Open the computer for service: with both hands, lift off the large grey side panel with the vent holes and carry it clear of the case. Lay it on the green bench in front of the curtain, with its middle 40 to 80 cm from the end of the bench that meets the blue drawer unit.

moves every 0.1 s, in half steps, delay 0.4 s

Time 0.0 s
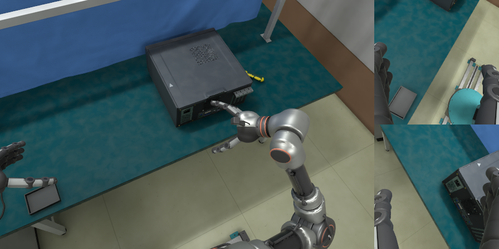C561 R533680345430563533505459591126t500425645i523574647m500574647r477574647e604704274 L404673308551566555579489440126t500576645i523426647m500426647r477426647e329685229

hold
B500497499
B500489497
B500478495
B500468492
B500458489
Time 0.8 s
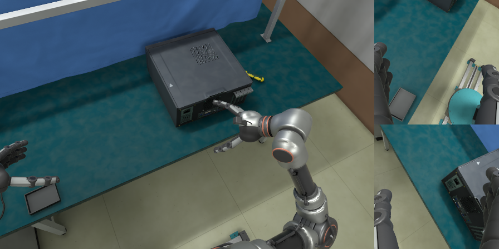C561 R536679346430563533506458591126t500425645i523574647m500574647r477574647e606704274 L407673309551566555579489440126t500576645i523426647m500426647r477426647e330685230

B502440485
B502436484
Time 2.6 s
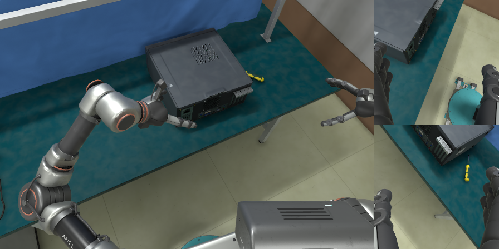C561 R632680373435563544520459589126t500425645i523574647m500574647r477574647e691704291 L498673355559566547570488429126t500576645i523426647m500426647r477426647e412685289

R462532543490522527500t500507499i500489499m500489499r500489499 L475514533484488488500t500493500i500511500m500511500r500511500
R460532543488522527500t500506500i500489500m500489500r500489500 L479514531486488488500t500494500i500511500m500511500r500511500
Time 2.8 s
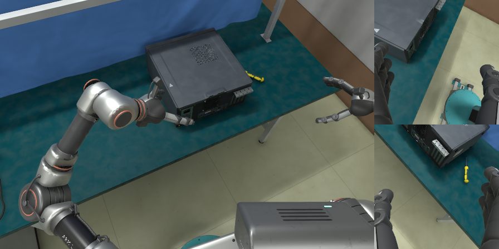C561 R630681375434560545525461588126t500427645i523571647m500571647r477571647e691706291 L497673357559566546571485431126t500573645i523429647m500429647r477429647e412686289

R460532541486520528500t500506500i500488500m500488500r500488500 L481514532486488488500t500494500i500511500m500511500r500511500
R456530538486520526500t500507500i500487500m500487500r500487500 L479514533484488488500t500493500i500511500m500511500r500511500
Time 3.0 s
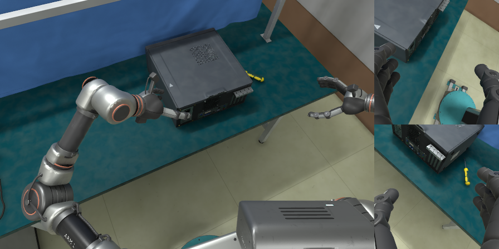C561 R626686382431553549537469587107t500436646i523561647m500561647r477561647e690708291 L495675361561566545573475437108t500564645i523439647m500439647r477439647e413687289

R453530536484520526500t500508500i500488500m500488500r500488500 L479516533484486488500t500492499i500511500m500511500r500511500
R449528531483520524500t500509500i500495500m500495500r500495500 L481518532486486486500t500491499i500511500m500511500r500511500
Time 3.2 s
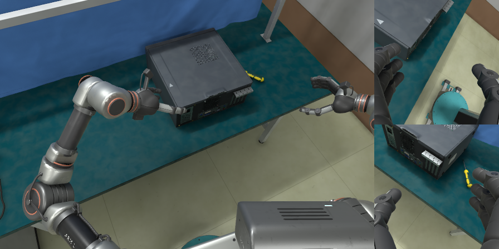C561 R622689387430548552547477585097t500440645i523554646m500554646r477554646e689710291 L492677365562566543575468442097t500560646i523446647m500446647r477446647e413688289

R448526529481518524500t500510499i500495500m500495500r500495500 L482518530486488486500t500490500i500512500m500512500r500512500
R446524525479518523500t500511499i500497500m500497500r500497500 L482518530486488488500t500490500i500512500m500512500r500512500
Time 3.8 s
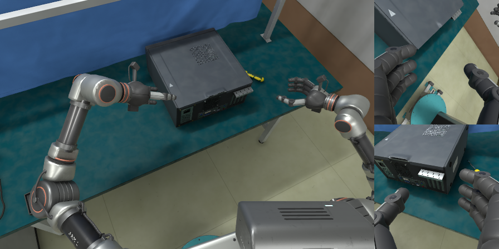C561 R607698398429540558566507575071t500451645i523539647m500539647r477539647e685714297 L486681375566564540575449458067t500549645i523464647m500464647r477464647e416691291

R440518508472518514500i500502500m500502500r500502500 L488520531486486488500t500488500
R439514506472518512500 L488520529484486488500t500496499i500503499m500503499r500503499
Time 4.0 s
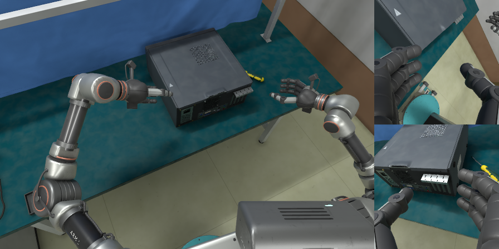C561 R599702401431540560571522567062t500458645i523537647m500537647r477537647e682716300 L484684379567563540574441467052t500542645i523472647m500472647r477472647e417692292

R441512504472518510500t500501500 L488520527484488488500t500488496i500507498m500507498r500507498
R441512502470518510500 L490520527486488488500t500498500i500500499m500500499r500500499
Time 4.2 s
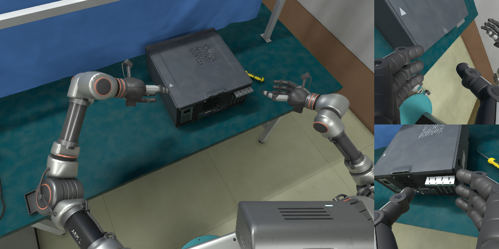C561 R593704403432542560573533559059t500459645i523535647m500535647r477535647e678719305 L482686383568562539572436475043t500536645i523475647m500475647r477475647e418692293

R441512500470518510500 L492520527486488488500t500492498i500502499m500502499r500502499
R441508500471520508500 L494518527486488486500t500500501i500496501m500496501r500496501
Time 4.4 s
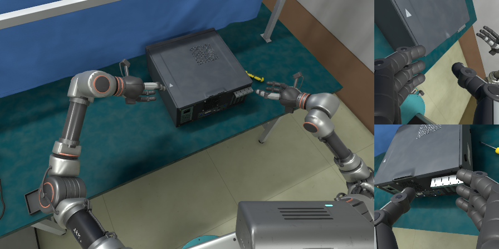C561 R586706404434545560575543550058t500461645i523536647m500536647r477536647e672723310 L481688386569561539570431482035t500530645i523477647m500477647r477477647e419693294

R444508498471520506500 L494518525486486486500
R444508498471520506500 L494518525484486488500t500502501
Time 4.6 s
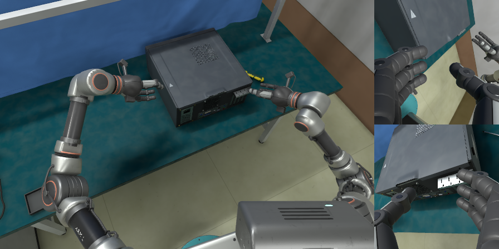C561 R581707404436548560576549542058t500461645i523537647m500537647r477537647e665726315 L480690388570560538568428488031t500528644i523479646m500479646r477479646e421693295

R446506497471520506500e416514539 L499518524484488488500
R448506497473522504500e401520531 L501518524486488488500
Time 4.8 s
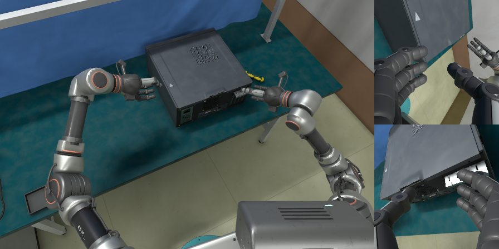C561 R573709404439554558577558527058t500461645i523537647m500537647r477537647e658728320 L479693392572558537564423497026t500523644i523479646m500479646r477479646e422694296

R450506497473522504500e393520526 L501518524486486488500
R452506497473522504500e392516519 L501516522486486488500
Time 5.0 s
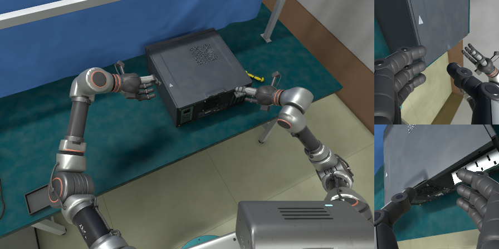C561 R567710404442559556577562514058t500461645i523537647m500537647r477537647e651730325 L478695395573557538559420505029t500524644i523477646m500477646r477477646e424695297

R456504500475524505500e389514513 L503516521484488488500
R457504502475526507500e373514501 L507516521484488488500
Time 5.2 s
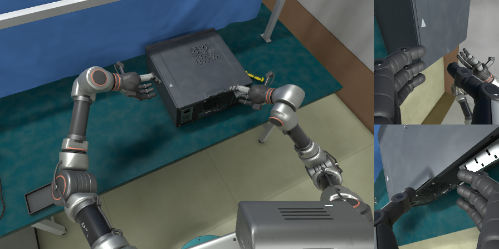C561 R561710403445564554576564501058t500461645i523537647m500537647r477537647e642731329 L478697398574555537555417513030t500525644i523477647m500477647r477477647e426695299

R461506503475526507500e360510489 L509516521486486488500
R465508505477526507500e363502481 L509514519486486488500
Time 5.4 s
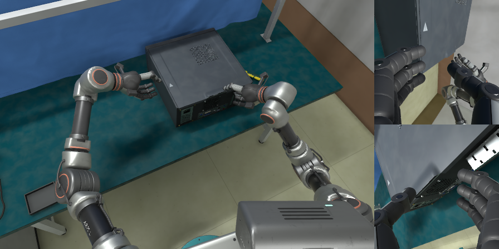C561 R556711403449569552575565488058t500461645i523537647m500537647r477537647e630734332 L478699401575554538550416521030t500525645i523477647m500477647r477477647e428696300

R469508508479526507500e378494477 L512512518486488488500
R479508509483522508500e404490479 L512512514487490490500
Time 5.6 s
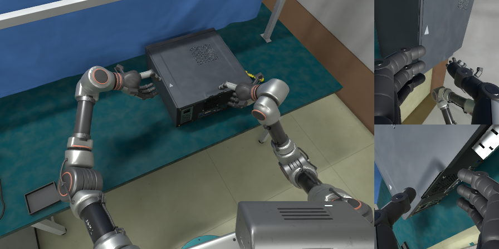C561 R551712403452572549571565474058t500461645i523537647m500537647r477537647e617735333 L479700403576553538544415529030t500525645i523477647m500477647r477477647e430696302

R487508508487518506500e433490485 L511508510489492492500
R493504505e465494491 L507504505495496495500
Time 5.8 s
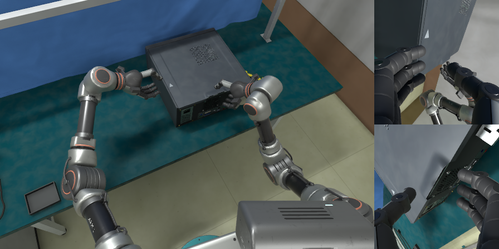C561 R547712403454576547566564461058t500461645i523537647m500537647r477537647e602737332 L480702405577551539539415536030t500525645i523477647m500477647r477477647e432697303

R498500502500504500500 L502500502
hold
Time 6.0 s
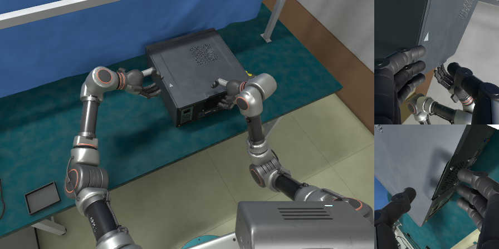C561 R543713404456578544560563450058t500461645i523537647m500537647r477537647e588736330 L481703407577550539533415542030t500525645i523477647m500477647r477477647e433697304

hold
R499524510e484506486
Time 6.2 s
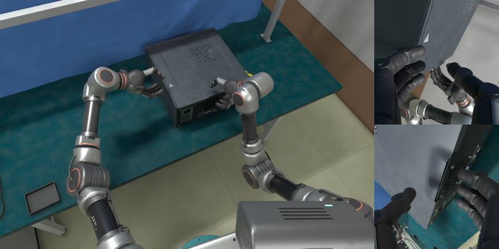C561 R542714405456579543556562444058t500461645i523537647m500537647r477537647e580735328 L482704408578549539530416546030t500525645i523477647m500477647r477477647e435697305

R496548518e481512475
R494552513e497516477
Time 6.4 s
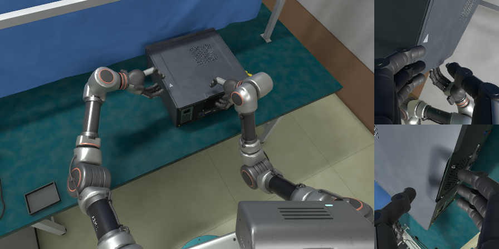C561 R542714405457579544555562444058t500461645i523537647m500537647r477537647e579734327 L482704408578549539529416546030t500525645i523477647m500477647r477477647e435697305

R499546506
R502536500
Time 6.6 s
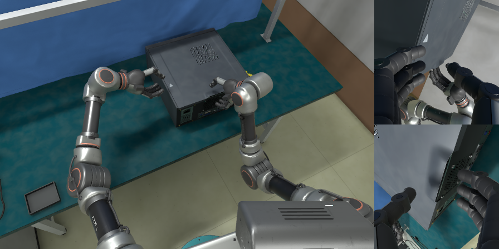C561 R542715405457579544555562444058t500461645i523537647m500537647r477537647e579734327 L482704408578549540530416546030t500525645i523477647m500477647r477477647e435697305

R502540498t500503500
R500538498t500507500
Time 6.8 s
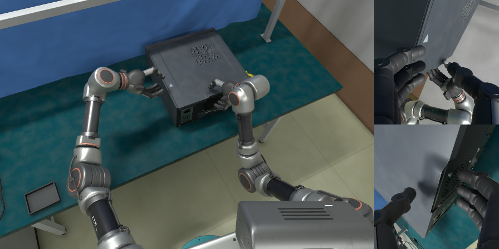C561 R541721407457579544555562444058t500461645i523537647m500537647r477537647e576736324 L482704408578549540529416546030t500525645i523477647m500477647r477477647e435698305

R501534494t500512501
R501530492t500517501
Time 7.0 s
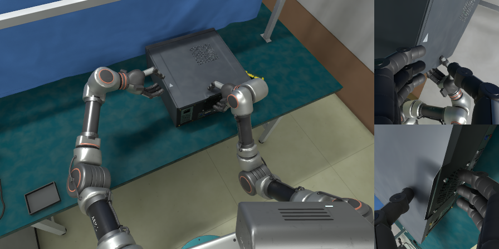C561 R541723407456578545555563445062t500457645i523537647m500537647r477537647e577738322 L483704408578549540530416545030t500525645i523477647m500477647r477477647e435697305

R499526492t500522501
R500524488t500526501
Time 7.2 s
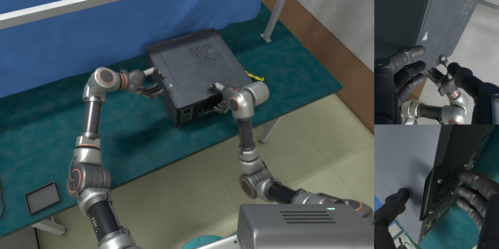C561 R542725406455576547554565446069t500451644i523537647m500537647r477537647e578739320 L483704407578549540530416545030t500525645i523477647m500477647r477477647e435697305

R502524486t500530500
R502522484t500534499
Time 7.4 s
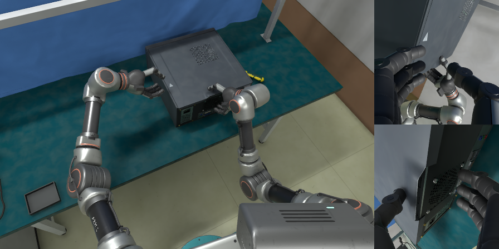C561 R543726405455576547553565446073t500446644i523537647m500537647r477537647e578741318 L483704408578549540530416545030t500525645i523477647m500477647r477477647e435698305

R504522482t500539498
R505522480t500543496
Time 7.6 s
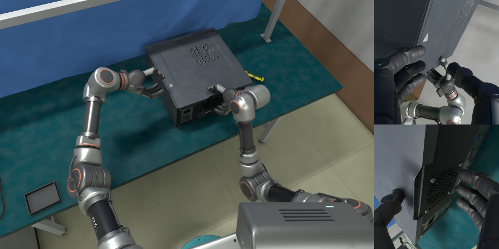C561 R543726405455576547553565446074t500445644i523537647m500537647r477537647e578741318 L483704408578549540530416546030t500525645i523477647m500477647r477477647e435698305

R507520479t500546495
R507520479t500548494e511508493
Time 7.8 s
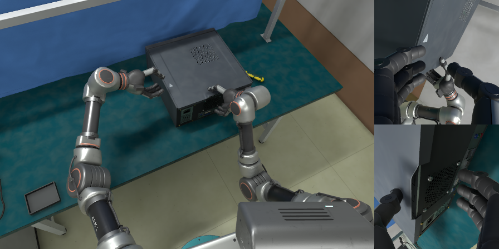C561 R543726404455576547553565445077t500442644i523537647m500537647r477537647e578742317 L482704408578549540530416546030t500525645i523477647m500477647r477477647e435698305

R507516481t500524500i500497500m500497500r500497500
R504494488t500511501i500492500m500492500r500492500
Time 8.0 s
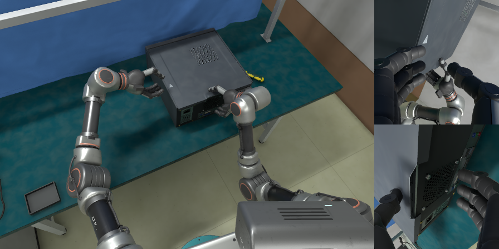C561 R543726403455576547553565445077t500442644i523537647m500537647r477537647e578742316 L482704408578549540529416546030t500525645i523477647m500477647r477477647e435698305

R500470498495498495500t500507500i500488500m500488500r500488500
R495466509502502500500t500503500i500488500m500488500r500488500
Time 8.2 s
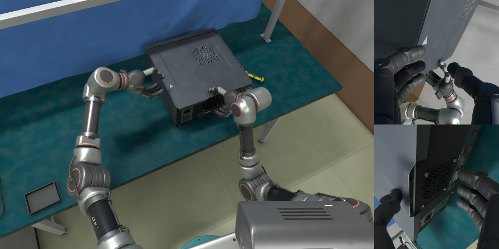C561 R544726402455576547553565445077t500442644i523537647m500537647r477537647e578742316 L482704408578549540529416546030t500525645i523477647m500477647r477477647e435698305

R490474515509508507500t500503500i500499500m500499500r500499500
R488482514514510512500t500513499i500498499m500498499r500498499e500508484
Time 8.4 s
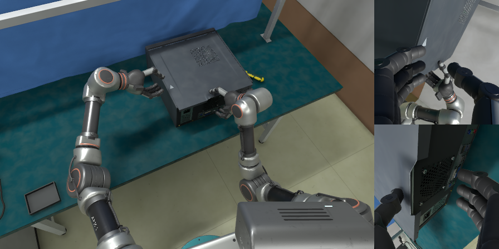C561 R544725400456577546553564445074t500444645i523536647m500536647r477536647e578742316 L482704408578549540529416546030t500525645i523477647m500477647r477477647e435698305

R490488513518510515500t500504500i500497500m500497500r500497500e506518473
R496494512518506515500t500506500i500495500m500495500r500495500
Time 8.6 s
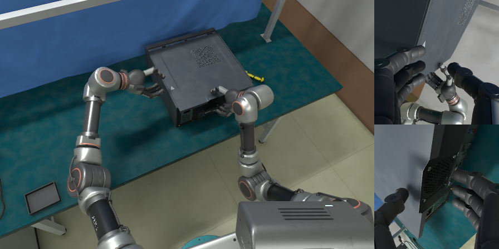C561 R544723400456578545554563444063t500450645i523530647m500530647r477530647e577741318 L483704408578549540530416546030t500525645i523477647m500477647r477477647e435698305

R499496508514502512500t500508500i500496500m500496500r500496500
R501498504509500507500t500512500i500497500m500497500r500497500
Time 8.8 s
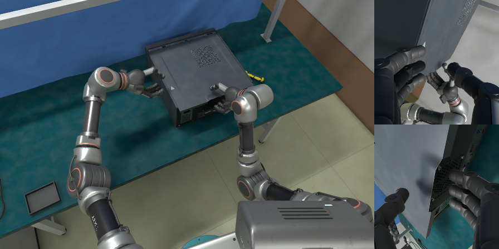C561 R543719402455574551549568445057t500451645i523526647m500526647r477526647e576740318 L482704408578549539530416546030t500525645i523477647m500477647r477477647e435698305

Rt500512500i500498500m500498500r500498500
Rt500512500
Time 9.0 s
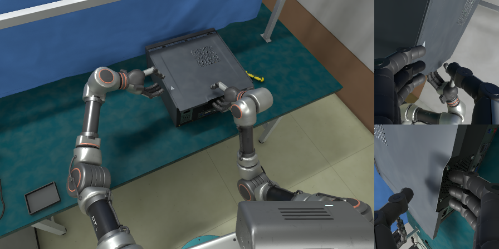C561 R542718403454569556544573447050t500457645i523525646m500525646r477525646e576741316 L482704408578549540530416546030t500525645i523477647m500477647r477477647e435697305

Rt500512500
Rt500510498i500494499m500494499r500494499
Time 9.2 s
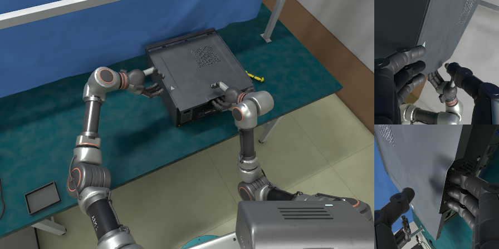C561 R542717405451563560540577451046t500459645i523522646m500522646r477522646e577743313 L482704408578549540530416546030t500525645i523477647m500477647r477477647e435697305

Rt500501500i500499500m500499500r500499500
Rt500504500i500501500m500498500r500498500
